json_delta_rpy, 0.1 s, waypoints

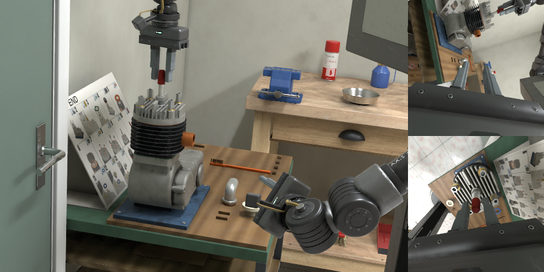R 632 -172 1170, -1 0 -100, 68 -73 0, 28. L 536 225 1031, 1 -100 -9, -53 -8 84, 30. Base. Camera 1110 1360 1542, -35 -89 -31, -94 34 8

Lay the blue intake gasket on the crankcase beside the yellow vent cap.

{"right": {"position": {"x": -1.6, "y": -4.7, "z": 15.0}, "rotation": {"roll": 0.0, "pitch": 0.1, "yaw": 0.0}}, "left": {"position": {"x": 0.8, "y": 0.3, "z": 0.1}, "rotation": {"roll": 0.5, "pitch": 0.1, "yaw": 0.0}}, "base": {"forward": 0.0, "left": -0.1, "turn_left": 0.1}}
